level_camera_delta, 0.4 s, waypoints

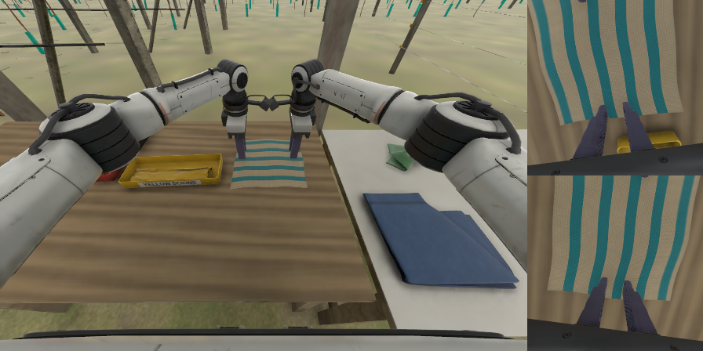R 106 418 483, 0 100 9, 0 -9 100, 28. L -77 419 480, 0 100 8, 0 8 -100, 28. Base. Head 0 49. Camera 471, 0 75 66, 100 0 0

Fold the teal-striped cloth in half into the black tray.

R500537504498500500500 L512538504499500500500 B500500500 E500500
